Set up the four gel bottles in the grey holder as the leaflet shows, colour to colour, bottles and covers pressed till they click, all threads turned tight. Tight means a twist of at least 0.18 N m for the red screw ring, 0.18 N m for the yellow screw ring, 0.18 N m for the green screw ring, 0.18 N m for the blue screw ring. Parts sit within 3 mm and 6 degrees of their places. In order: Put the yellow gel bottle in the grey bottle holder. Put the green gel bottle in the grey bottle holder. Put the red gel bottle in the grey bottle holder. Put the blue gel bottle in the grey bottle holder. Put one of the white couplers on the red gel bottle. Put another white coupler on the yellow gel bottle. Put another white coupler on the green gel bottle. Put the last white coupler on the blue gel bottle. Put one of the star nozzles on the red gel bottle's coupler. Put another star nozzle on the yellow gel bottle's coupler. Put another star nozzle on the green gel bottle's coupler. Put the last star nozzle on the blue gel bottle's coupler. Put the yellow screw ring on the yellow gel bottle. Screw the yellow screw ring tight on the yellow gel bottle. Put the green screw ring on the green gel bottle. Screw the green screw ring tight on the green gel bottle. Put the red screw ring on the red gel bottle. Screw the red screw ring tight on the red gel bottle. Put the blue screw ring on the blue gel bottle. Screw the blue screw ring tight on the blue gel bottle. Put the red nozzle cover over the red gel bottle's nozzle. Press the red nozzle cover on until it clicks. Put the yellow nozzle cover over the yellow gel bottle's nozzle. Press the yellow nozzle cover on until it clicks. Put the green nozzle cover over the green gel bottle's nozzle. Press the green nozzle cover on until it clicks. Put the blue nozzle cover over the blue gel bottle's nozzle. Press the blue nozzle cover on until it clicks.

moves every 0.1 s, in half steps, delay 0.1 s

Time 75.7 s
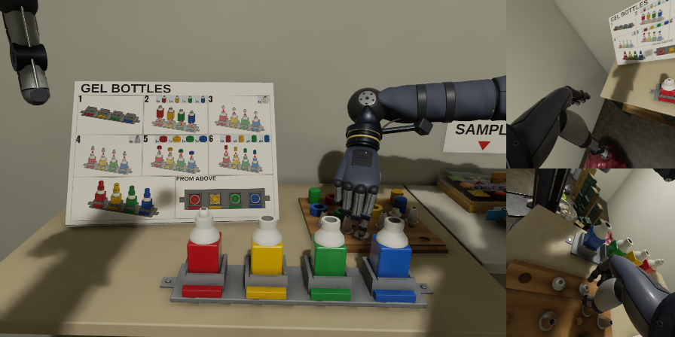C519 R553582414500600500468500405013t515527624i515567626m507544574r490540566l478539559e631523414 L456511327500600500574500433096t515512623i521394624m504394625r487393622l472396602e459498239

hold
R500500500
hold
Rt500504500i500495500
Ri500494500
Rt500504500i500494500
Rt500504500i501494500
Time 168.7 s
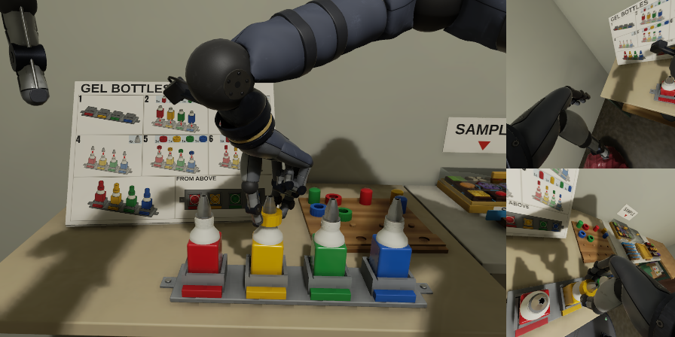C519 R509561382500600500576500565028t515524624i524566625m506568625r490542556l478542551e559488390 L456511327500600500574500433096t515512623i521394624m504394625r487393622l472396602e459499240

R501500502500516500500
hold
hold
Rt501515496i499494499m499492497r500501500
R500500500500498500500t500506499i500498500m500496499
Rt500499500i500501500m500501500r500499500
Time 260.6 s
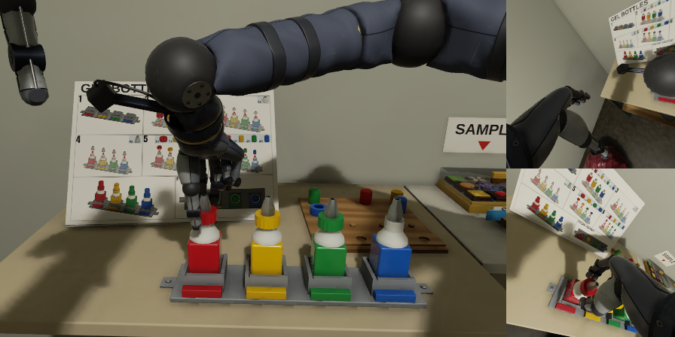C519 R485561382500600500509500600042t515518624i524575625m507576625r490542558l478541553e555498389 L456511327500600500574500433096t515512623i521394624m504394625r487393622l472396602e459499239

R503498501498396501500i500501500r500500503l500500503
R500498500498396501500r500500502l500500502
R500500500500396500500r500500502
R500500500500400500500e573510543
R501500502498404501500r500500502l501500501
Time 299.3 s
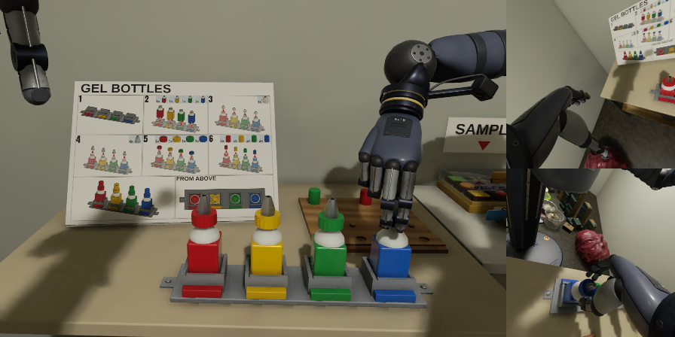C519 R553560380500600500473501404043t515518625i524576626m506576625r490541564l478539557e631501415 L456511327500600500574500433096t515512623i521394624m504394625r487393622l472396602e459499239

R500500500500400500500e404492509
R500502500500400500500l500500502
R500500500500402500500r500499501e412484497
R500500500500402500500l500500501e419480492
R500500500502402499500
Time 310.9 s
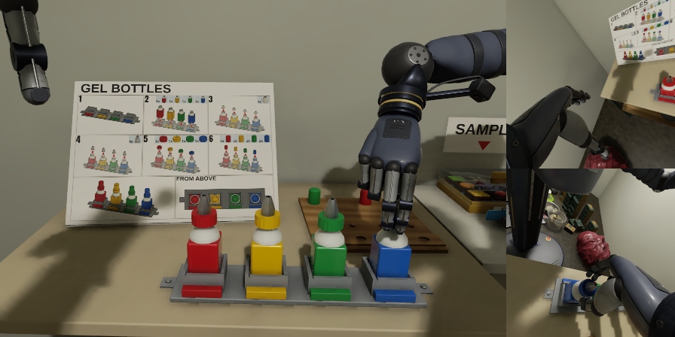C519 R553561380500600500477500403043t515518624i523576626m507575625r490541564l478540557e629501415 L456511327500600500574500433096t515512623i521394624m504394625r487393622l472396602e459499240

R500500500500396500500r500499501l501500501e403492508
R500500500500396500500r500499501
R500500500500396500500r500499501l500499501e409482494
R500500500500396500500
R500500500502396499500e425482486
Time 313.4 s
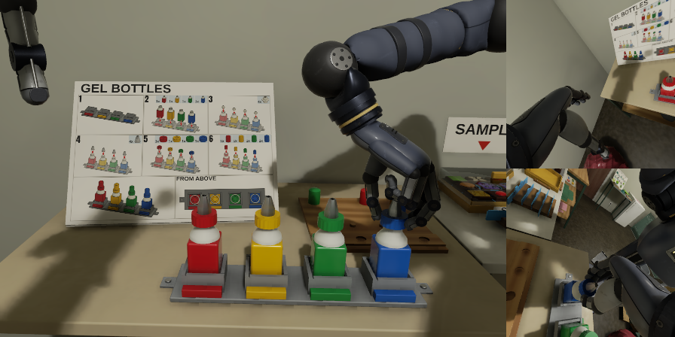C519 R553561380501600500577500436028t515524624i524568625m506568625r490540561l479540556e603495414 L456511327500600500574500433096t515512623i521394624m504394625r487393622l472396602e459499239

R502500499501608502500t502514497i499492498m500493497r500500497l500500498e586506509
R502500499501608502500t502515496m500492497l500501498
R500500500500608500500t502516496i499491498r500501498l500501498e596506498
R500500500498608501500t502515497i499492498m500493498l500501498
R499500498499606503500t502513497i499493498m500494498r500501498e599506484
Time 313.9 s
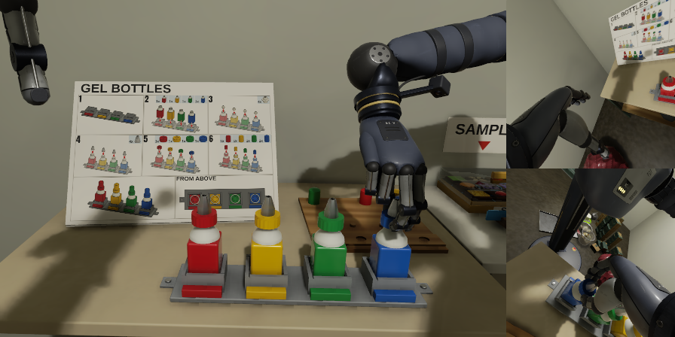C519 R553561380500600500486500401028t515524624i524567625m506568625r490541558l478541552e628497415 L456511327500600500574500433096t515512623i521394624m504394625r487393622l472396602e459499239

R499500498500604500500r499501499l500501499
R499500498500602500500t502512497
R499500498500594500500r500502499
R500500500498584501500t502513497e551502479
R500500500498574501500i499494499e535508485
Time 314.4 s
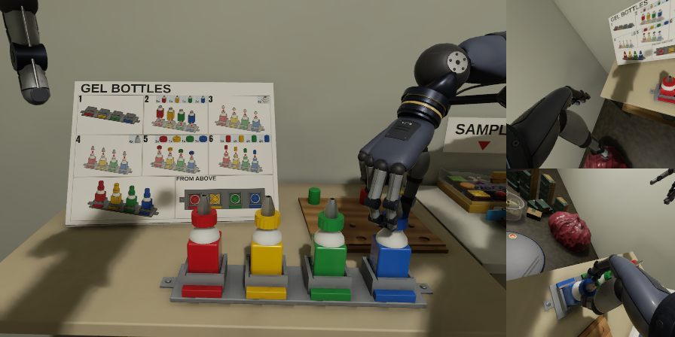C519 R553561380500600500413500450028t515524624i524567625m506568625r490543556l478542551e649499409 L456511327500600500574500433096t515512623i521394624m504394625r487393622l472396602e459499240

R500500500500566500500
R500500500500544500500t502512498
Rt502513497i499493498
Rm500495498
hold
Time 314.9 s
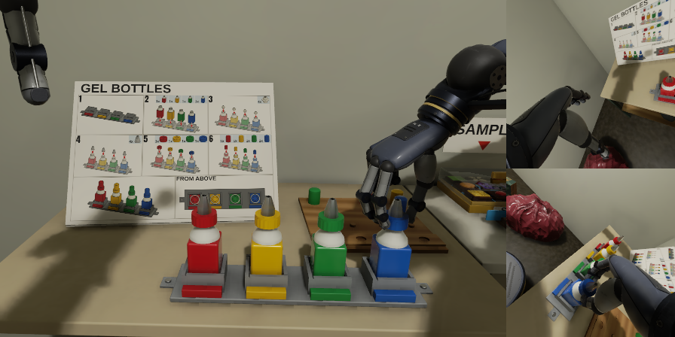C519 R553561379500600500402500480028t515524624i524567625m506568625r490543556l478542551e652500408 L456511327500600500574500433096t515512623i521394624m504394625r487393622l472396602e459498239

Rt502511498i499495499m500495499
Rt501504500i499498500m500498500
Rt500499500i500501500m500501500
Rt500498500i500502500m500502500
R500500500500498500500t500497500i500503500m500503500
R500500500500480500500t500496500i500504500m500504500
R501500502500458500500t500496500i500506500m500505500r500499504l501498502
R501500502500438500500t500498500m500504500l501498503e485510510
R500500500500426500500r500497504l500498506e468518516
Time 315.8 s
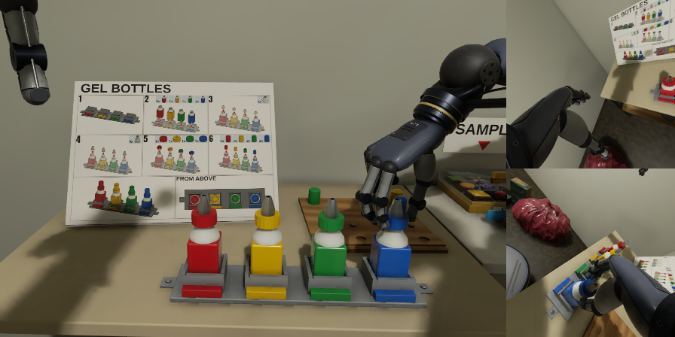C519 R553561380500600500409500459041t514518624i524574625m506574625r490542558l479541552e650501409 L456511327500600500574500433096t515512623i521394624m504394625r487393622l472396602e459499239

R499500498500416500500t501500500r500499505
R500500500500406500500m500501500r500499505
R500500500498400501500l501500502
R499500498498400501500
R499500498500400500500r500500502l500500502e404494517
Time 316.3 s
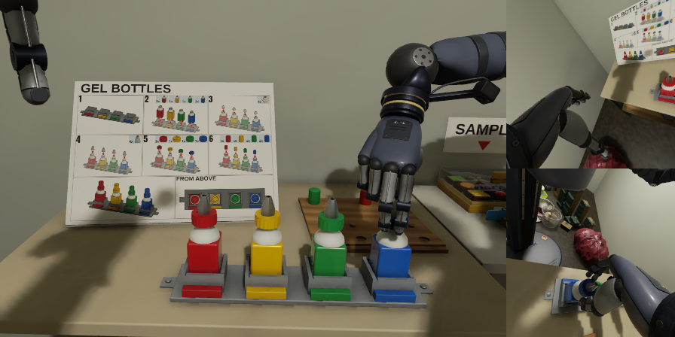C519 R553561380500600500461500408043t515518624i524576625m506576625r490540564l478539558e636502414 L456511327500600500574500433096t515512623i521394624m504394625r487393622l472396602e459499240

R500500500500400500500l500500501
R500500500500400500500e405492504
R500500500500400500500e411484498
R499500503500400500500e416476492
R499500503501400502500
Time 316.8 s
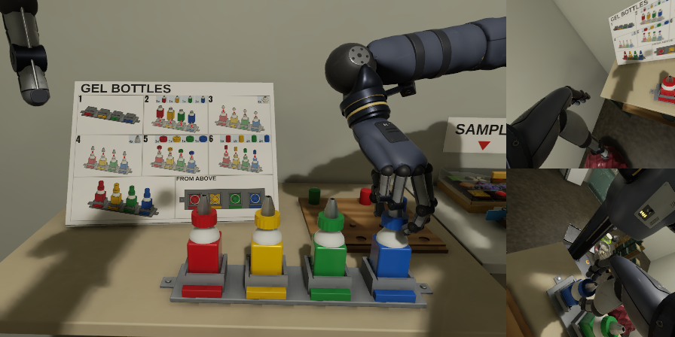C519 R553561380500600499560500420043t515518624i524576625m506576625r490540566l479539559e607499415 L456511327500600500574500433096t515512623i521394624m504394625r487393622l472396602e459499240

R500500500502410499500
R502500499502426499500e453490490
R500500500500450500500e470478491
R500500500500476500500
hold
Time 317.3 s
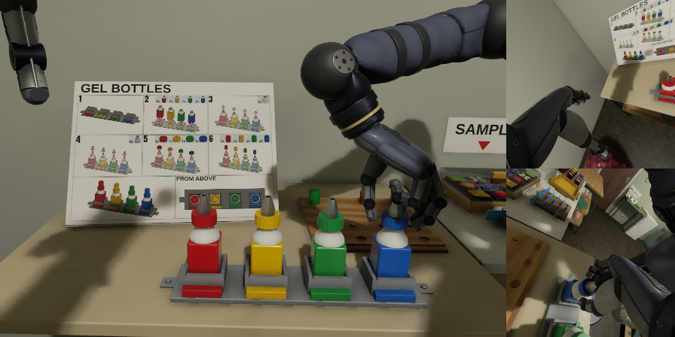C519 R553561380500600500597500475043t515518624i524576625m506576625r490540566l479539559e596496413 L456511327500600500574500433096t515512623i521394624m504394625r487393622l472396602e459498240

hold
hold
Rt500505500i500495500m500495500
hold
Rt500505500i500495500m500495500
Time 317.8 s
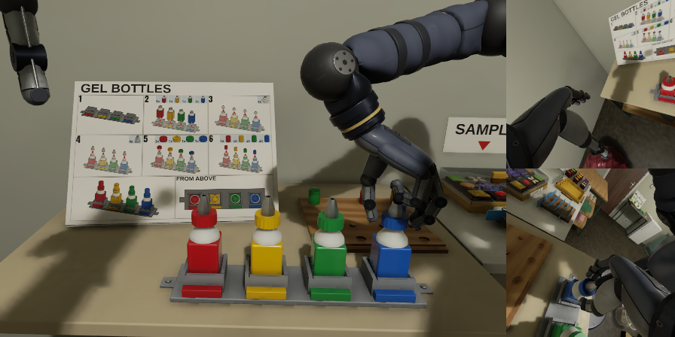C519 R553561380500600500597500476038t515520624i524573626m506573626r490540566l479539559e596496413 L456511327500600500574500433096t515512623i521394624m504394625r487393622l472396602e459499239

Rt500504500i500495500m500495500
R500500500500498500500t500504500i500494500m500495500
Rt500499500i500499500m500494500
Rt500506499i499497499m500498499r500500499
R500500500500504500500t501514497i499495498m500496498r500500497l500500498
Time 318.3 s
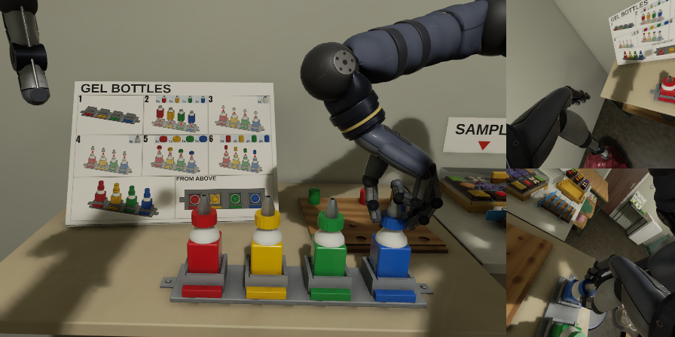C519 R553561380500600500597500476031t515522625i524568626m506568626r490540566l479539559e596496413 L456511327500600500574500433096t515512623i521394624m504394625r487393622l472396602e459499239

R500500500500526500500t501517496i499494498m500495497l501500497
R500500500500552500500i499493498r500500497
R500500500500578500500t502515496i499491498m500492497r500500497l501501497e547504510
R500500500501594502500
R502500499501602502500t503516496m500491497r499500497l500500498e577506510
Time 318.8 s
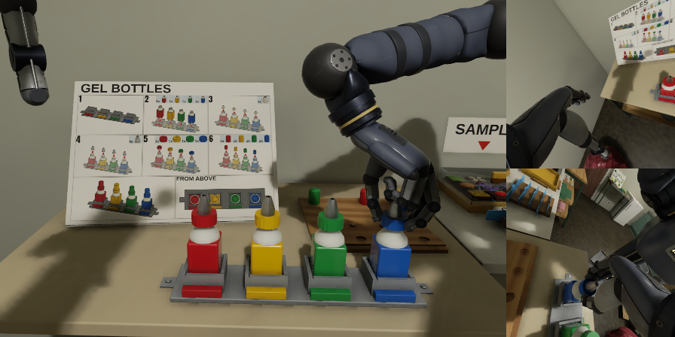C519 R553562380500600500577500436028t514525624i524568625m506568625r491540562l479540555e605497415 L456511327500600500574500433096t515512623i521394624m504394625r487393622l472396602e459499239

R502500499498602501500i498491498r499500497l500500498
R500500500498602501500t503517496l500500498e591504501
R500500500500604500500r500501497l500501498
R502500499500604500500
R501500497500602500500e594506483
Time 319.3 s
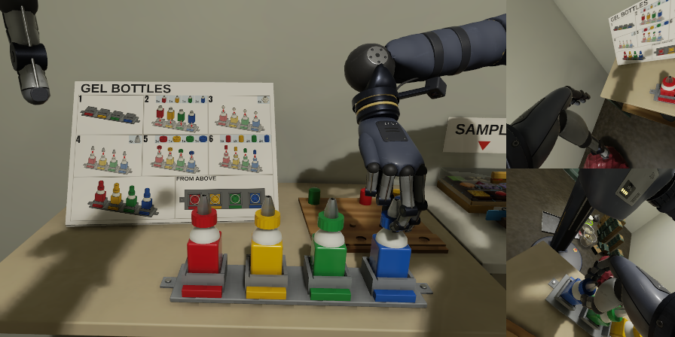C519 R553562380500600500490500400028t515525624i524568625m507568625r490540558l478541552e630500415 L456511327500600500574500433096t515512623i521394624m504394625r487393622l472396602e459498239

R499500498500600500500r500501499l500501499
R499500498500596500500
R499498498501590502500
R500500500500584500500r500502499e552500481
R500500500498574501500
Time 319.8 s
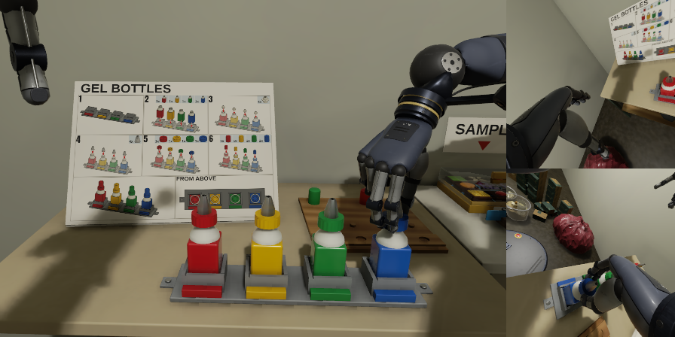C519 R553562380500600501416501446028t515525624i524568625m507568625r490542556l478542551e649501409 L456511327500600500574500433096t515512623i521394624m504394625r487393622l472396602e459499240

R500500500498562501500
R500500500500538500500
hold
hold
hold
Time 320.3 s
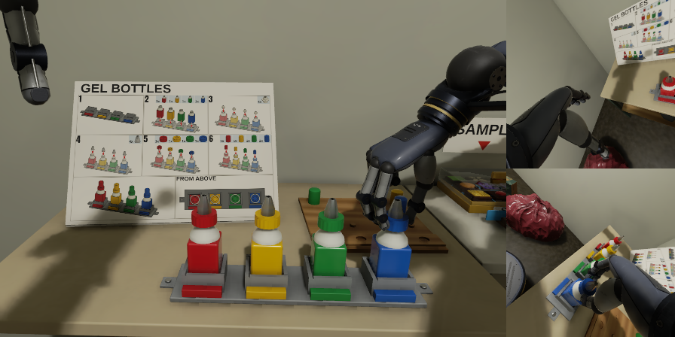C519 R553562380500600500402500480028t515525624i524568625m507568625r490543556l478542551e652501408 L456511327500600500574500433096t515512623i521394624m504394625r487393622l472396602e459499240

Rt501510498i499495499m499495499
Rt500501500i500499500m500499500
Rt500499500i500501500m500501500
R500500500500496500500t500498500i500503500m501503500
R500500500500474500500t500497500i500504500m500504500
R500500500500450500500t500495500i500506500m500506500r500499502l500499501
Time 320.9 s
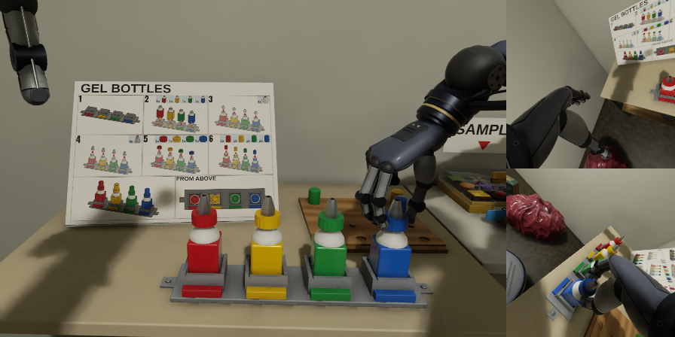C519 R553562380500600500404500472034t515522624i524571626m507571625r490543556l478542551e652501408 L456511327500600500574500433096t515512623i521394624m504394625r487393622l472396602e459499240

R500500500500432500500r500498504l501498503
R500500500500422500500r500497505l501498505
R500500500500414500500r500499506l500500504
R500500500498402501500l500500502
R500498500498394501500r500500504l500500502e408490523
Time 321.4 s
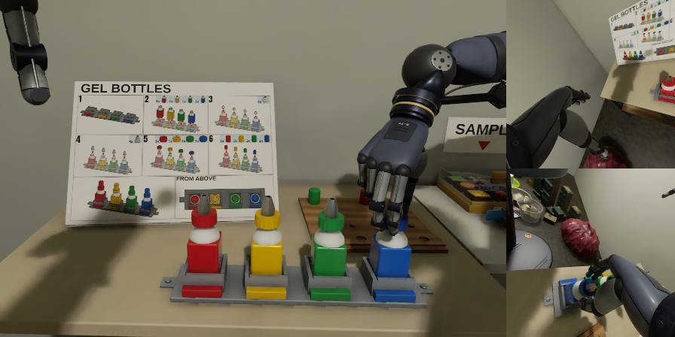C519 R553562380500600500450500413043t515518624i524576626m507576625r490541563l478540556e639500413 L456511327500600500574500433096t515512623i521394624m504394625r487393622l472396602e459499240

R500500500500392500500
R500500500500394500500l500500502e402490513
R499500498500394500500r500500501
R500500500500392500500e403492500
R500500500500394500500l501500501
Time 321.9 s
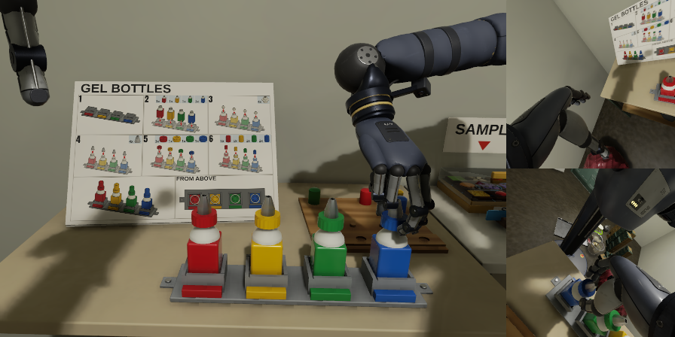C519 R553562380500600500547500412043t515517624i524576626m507576625r490540566l478540559e613498416 L456511327500600500574500433096t515512623i521394624m504394625r487393622l472396602e459499240

R500500500502402499500e423488490
R500502500502420499500
R501500502500444500500l500499501
R501500502500474500500
hold
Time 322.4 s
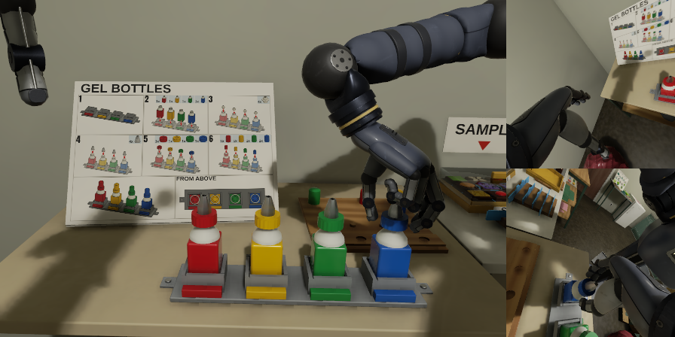C519 R553562380500600500590500457043t515517624i524576626m507576625r490540566l479539560e599497414 L456511327500600500574500433096t515512623i521394624m504394625r487393622l472396602e459499240

hold
hold
R500500500500500500500t500505500i500494500m500495500
hold
Rt500505500i500494500m500495500
Rt500505500i500494500m500495500
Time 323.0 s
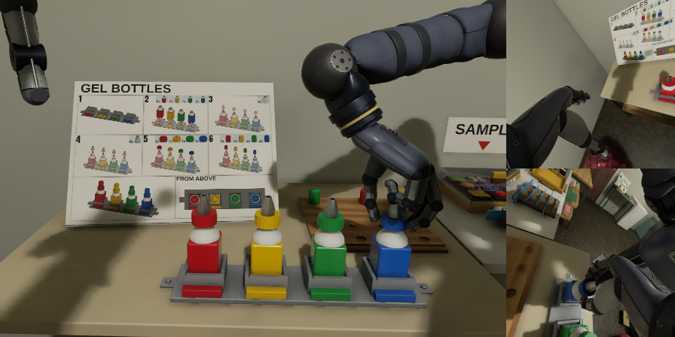C519 R553562380500600500590500457033t515522624i524570626m506571625r490540566l479539560e599497414 L456511327500600500574500433096t515512623i521394624m504394625r487393622l472396602e459499240

R500500500500498500500i500494500m500495500
Rt500499500i499500500m500494500
Rt501505499i499497499m500498499l500500499
R499500498500504500500t501513497i499494498m500497498r500500498l500500498
R499500498500524500500t501518496i499492498m500495497r500500497l501500497
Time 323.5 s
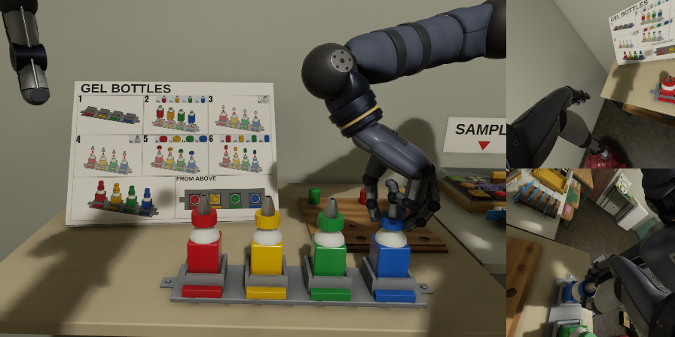C519 R553562380500600500590500456030t515523625i524568626m507567625r490540565l479539559e599497414 L456511327500600500574500433096t515512623i521394624m504394625r487393622l472396602e459499240

R500500500501548502500t501514497i499493498m500495498e529498505
R501500502501570502500r500500497l501501497
R500500500500586500500r500500497
R502500499500594500500t503512497m499495498l500500498e575506506
R502500499500596500500r500500497l500500498
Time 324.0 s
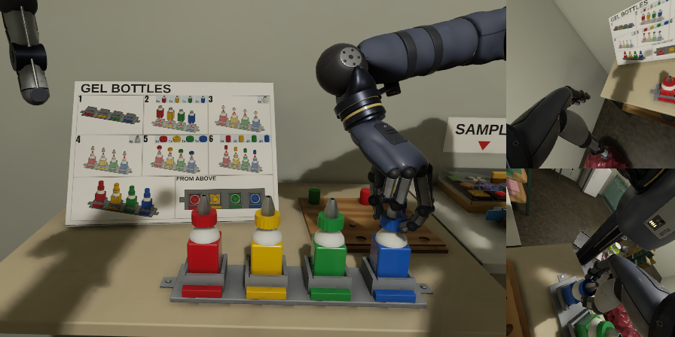C519 R553562380500600501543500410029t514524624i524568625m507568625r491540561l479539555e613498416 L456511327500600500574500433096t515512623i521394624m504394625r487393622l472396602e459499240

R500500500500596500500e592504498
R500500500500596500500t502513497r499501497l500501498
R499500498501596502500t502514497i499492498m500494498l500501498
R499500498501596502500t502515497e591506482
R499500498498594501500r500501499l500501499
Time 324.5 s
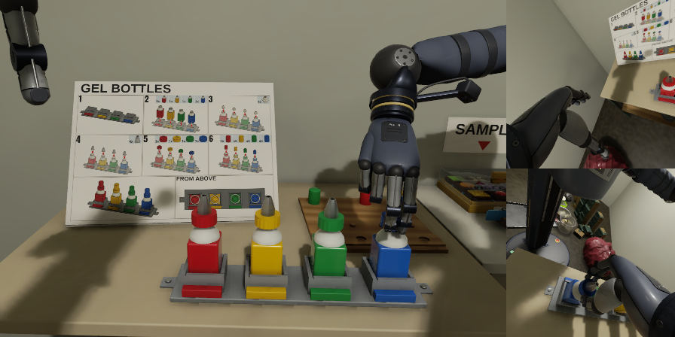C519 R553562380501600501455501411029t515524624i524568625m506567625r490541557l479540552e637500413 L456511327500600500574500433096t515512623i521394624m504394625r487393622l472396602e459499240

R499498498498590501500r500501499l500501499
R500500500500584500500t502516496e555500479
R500500500500578500500i499491498r500501499
R500500500500570500500m500493498
R500500500500556500500r500501499
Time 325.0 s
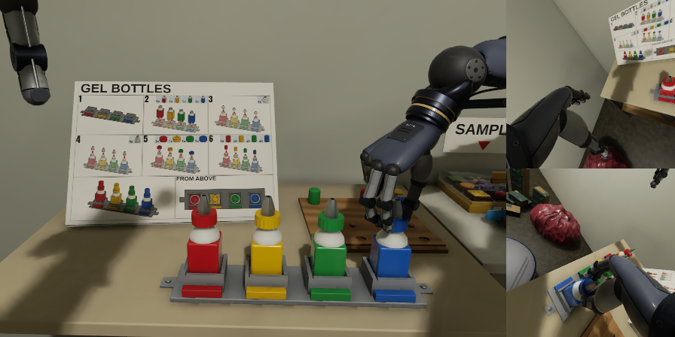C519 R553562380500600500408500461028t514524624i524568625m506568625r490542556l478541551e650501409 L456511327500600500574500433096t515512623i521394624m504394625r487393622l472396602e459499240

R500500500500532500500t503517496
R500500500500512500500
hold
hold
Rt502513497i499493498m500494498
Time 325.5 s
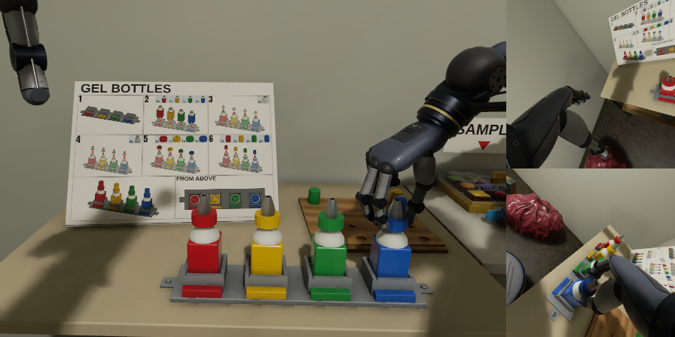C519 R553562380500600500402500480028t514524624i524568626m507568625r490543556l478541551e652501408 L456511327500600500574500433096t515512623i521394624m504394625r487393622l472396602e459499240

Rt501504499i499498499m500498499
Rt500499500i500501500m500501500
R500500500500494500500t500498500i500502500m500502500
R500500500500474500500t500497500i500503500m500503500
R500500500500450500500t500496500i500504500m500504500
R500500500500432500500t501495500i500506500m500506500r500500503l500500503e474506512
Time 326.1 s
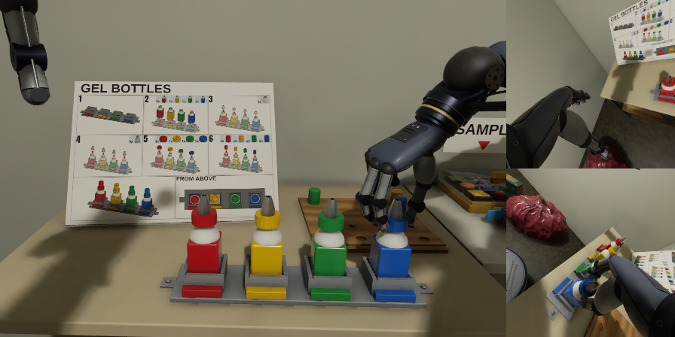C519 R553562380500600500406500467035t514521624i524571625m507570625r490543556l478541551e651501409 L456511327500600500574500433096t515512623i521394624m504394625r487393622l472396602e459499240

R500500500500422500500t501498500r500499504l500499503
R500500500500412500500i499503500r500498507l501498506
R500498500498402501500r500499504
R500498500498396501500r500500503l500500503
R500500500500394500500r500500502l500500502
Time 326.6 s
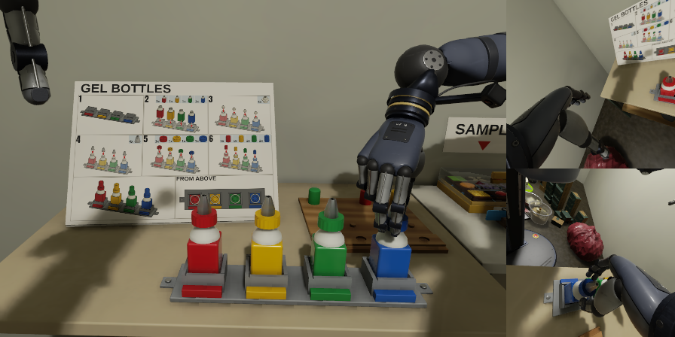C519 R553562380500600500450500413043t515518624i524576625m507576625r490541562l479539557e639502413 L456511327500600500574500433096t515512623i521394624m504394625r487393622l472396602e459499240

R500500500500394500500r500500502
R500500500500394500500r500500502e400492507
R500500500500404500500l500500501
R500500500502422499500r500499501e430490498
R500500500502448499500r500499501e455482496
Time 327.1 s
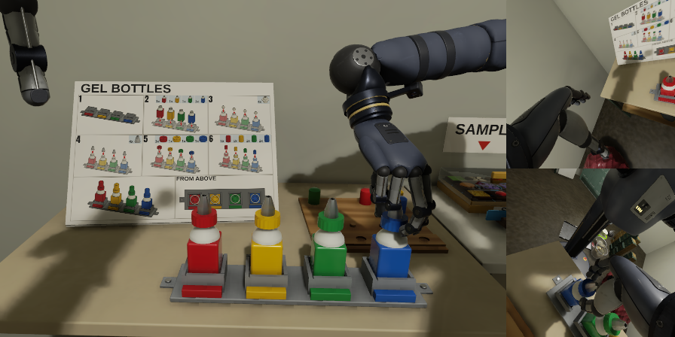C519 R553562380500600499543500410043t515518624i523576625m507576625r490541565l478539559e614501416 L456511327500600500574500433096t515512623i521394624m504394625r487393622l472396602e459499240

R501500502500478500500
hold
hold
hold
Rt500505500i500495500m500495500
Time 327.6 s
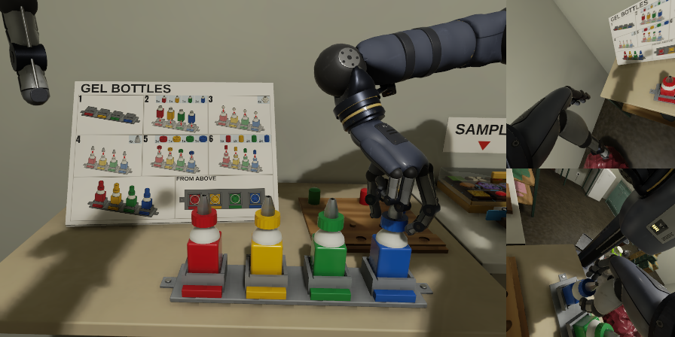C519 R553562380500600500563500422043t515518624i523576625m507576625r490540566l478540559e608499416 L456511327500600500574500433096t515512623i521394624m504394625r487393622l472396602e459499240

hold
R500500500500498500500i500495500m500495500
Rt500503500i500495500m500495500
Rt500503500i500495500m500495500
Rt500499500i500495500m500495500
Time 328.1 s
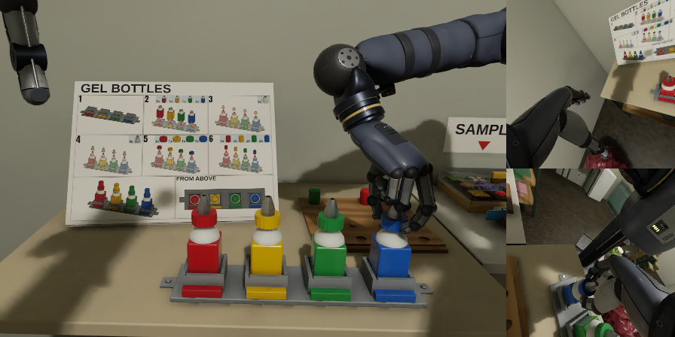C519 R553562380500600500564500423031t515522624i524569626m507569626r490540566l478540559e608499416 L456511327500600500574500433096t515512623i521394624m504394625r487393622l472396602e459499240

Rt501513497i499494498m499495498r500500499l501500499
R500502500500498500500t503529491i499488496m499489495r500500497l501500497
Rt505540484i498483494m499484492
R500500500500502500500t504537485i498482494r500500497l501500497
R502500499500524500500t504537485i497480493m499482492r500500497l500500498
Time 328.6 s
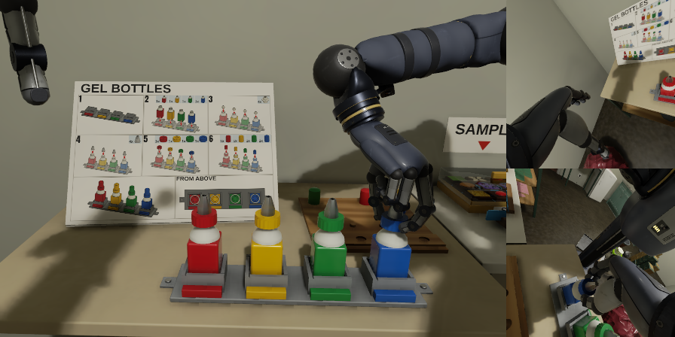C519 R553562380500600500564500423027t515525624i524568625m506567625r490540563l479540556e608500416 L456511327500600500574500433096t515512623i521394624m504394625r487393622l472396602e459499240

R502500499500548500500r500500497l500500498
R500500500500570500500r500500497l500500498e559502503
R500500500500584500500
R502500499500592500500r500501497l500501498
R499500498500594500500e589502491
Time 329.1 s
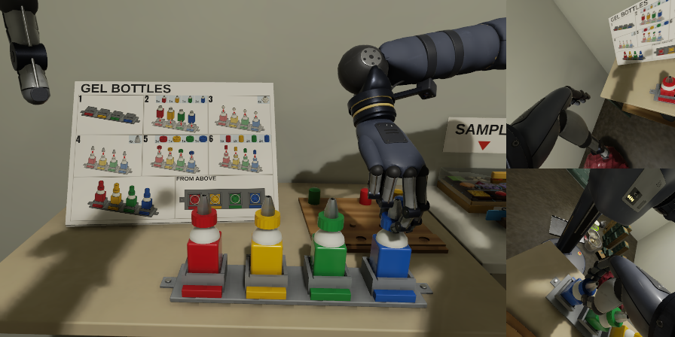C519 R553562380500600500503500400027t513525624i523567625m505567625r491540559l479540553e625501416 L456511327500600500574500433096t515512623i521394624m504394625r487393622l472396602e459499240

R499500498500592500500
R499500498501590502500t509537485r499501499l500501498
R500500500501576502500
R498498501498558501500t516537485i497483494m500481492r499501499l500501499
R497498502498534501500
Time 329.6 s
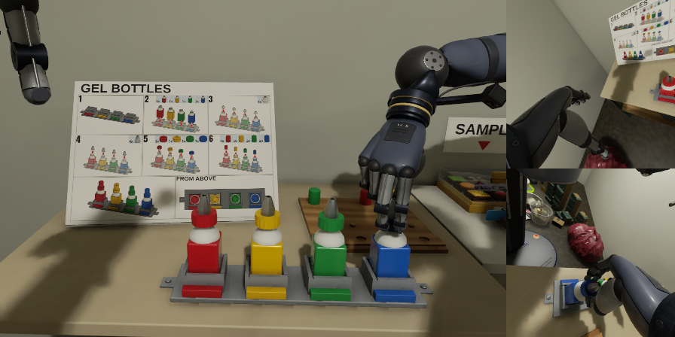C519 R553562379500600500435500424024t504526623i525563624m505568625r490542557l478542551e643502412 L456511327500600500574500433096t515512623i521394624m504394625r487393622l472396602e459499239

Rt520537485i497486495m500479491r500502499
hold
Rt522537484i496486495
Rt517529490i497489496m499484493
Rt506510498i499496499m499494498
Rt499500500i500501500m500501500r500499500
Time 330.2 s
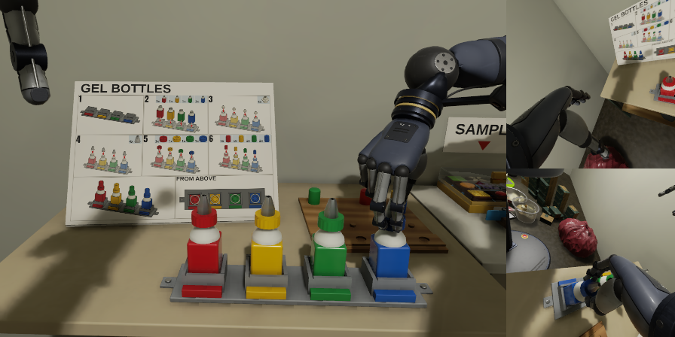C519 R553562380500600499432499427025t505526623i526563624m507569625r490543556l478542551e645503411 L456511327500600500574500433096t515512623i521394624m504394625r487393622l472396602e459499239

Rt499498500i500502500m500502500
R500500500t500497500i500504500m500503500
Rt501497500i500504500m500504500
Rt506491501i500511501m500507500r500499504l500498504
Rt508493501i499509501m499504500l500499503
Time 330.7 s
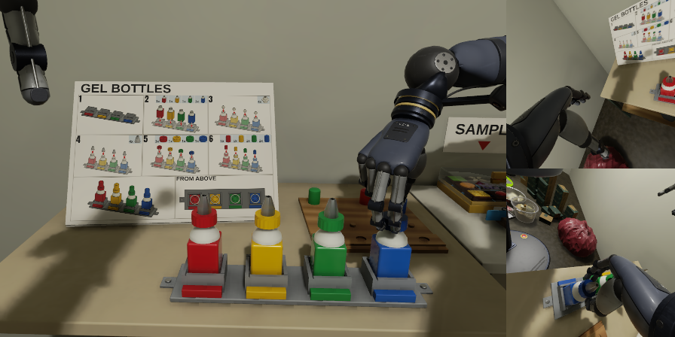C519 R553562380500600500431499427037t506520623i526570625m507575625r490542557l478541552e645503411 L456511327500600500574500433096t515512623i521394624m504394625r487393622l472396602e459499239

Rt508496501i498506501r500499507l501498505
Rt505500501i498502500r500499505l501500503
Rr500499505l500500503
Rt502501500r500500502l500500502
Rr500500502
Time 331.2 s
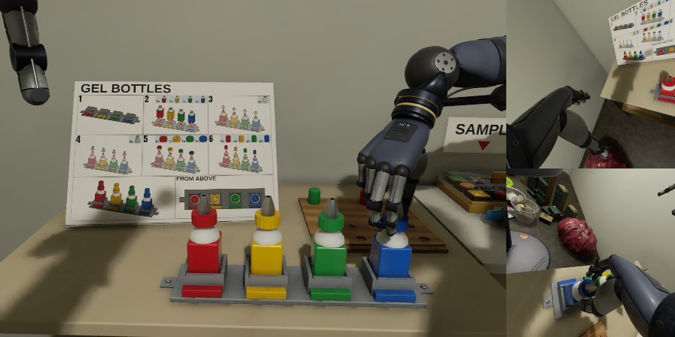C519 R553562380500600500431499427045t515517624i524576625m506577625r490540565l478540558e645503411 L456511327500600500574500433096t515512623i521394624m504394625r487393622l472396602e459499239

Rl500500501
Rl500500501
R500496500t500504500i500496500m500496500l501499501
R501476502502500499500t501509499m500496499r500500499e499488498
R502454511t500503500i500497500m500497500r499500500e507480496
R506446532t501510498i499495499m500495499r500500499
R512450559500502500500t500498500i500500501m500500501r500500501
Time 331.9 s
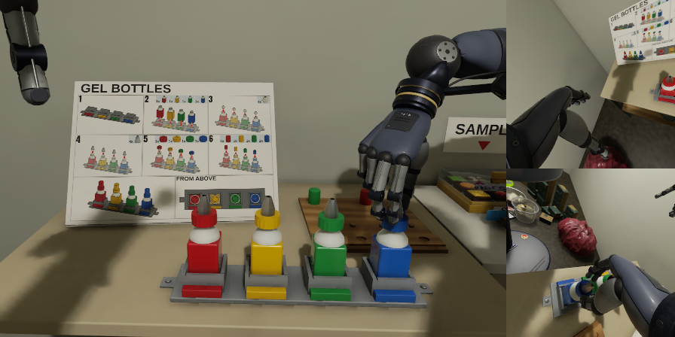C519 R553555381500600500431500427035t515522624i524573625m506573625r490540566l479539559e646500410 L456511327500600500574500433096t515512623i521394624m504394625r487393622l472396602e459499240

R517476582500504500500i500501500
R519504597t499495501
R521522600499502498500m500501500
R520526601500504500500
R520526601500504500500e497504502
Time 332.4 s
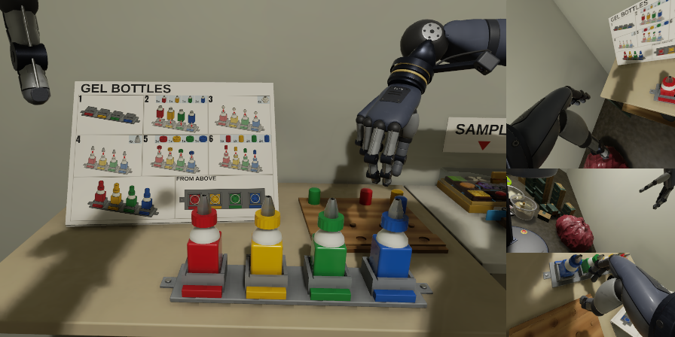C519 R558554405500600500429500429037t515521624i523573625m506573626r490540567l479539559e650503409 L456511327500600500574500433096t515512623i521394624m504394625r487393622l472396602e459499240

R520526601502504499500e489498505
R519526600
R519526600502502499500
R520524601502504499500
R521524600
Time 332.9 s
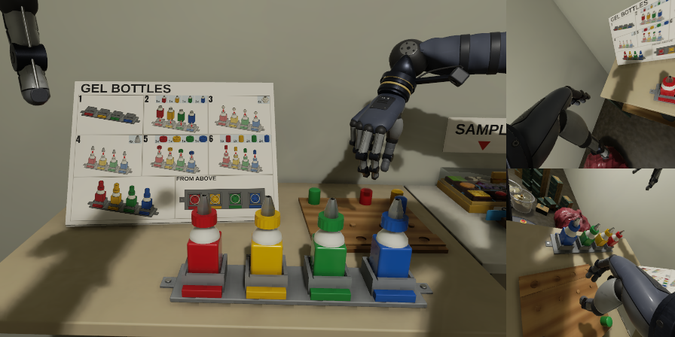C519 R564561433500600500427500432037t515521624i523573625m506573626r490540567l479539559e644504412 L456511327500600500574500433096t515512623i521394624m504394625r487393622l472396602e459499239

R521526600500504500500e450504515
R518528595e440508517
R514536570502502499500e449516514
R508542538e468518506
R504528517e484508501
